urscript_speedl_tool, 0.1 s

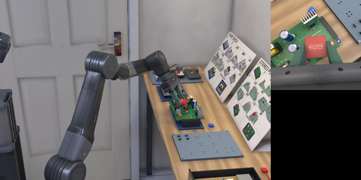R 206 818 1646, 51 83 -23, -42 0 -91, 43. Base. Camera 1728, 0 42 91, 100 1 0

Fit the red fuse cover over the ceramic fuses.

speedl(in_tool([-0.063, -0.212, -0.084, 0.50, -0.02, -0.72]), a=5)
rq_move(178)
set_base([0.000, 0.000, 0.00])
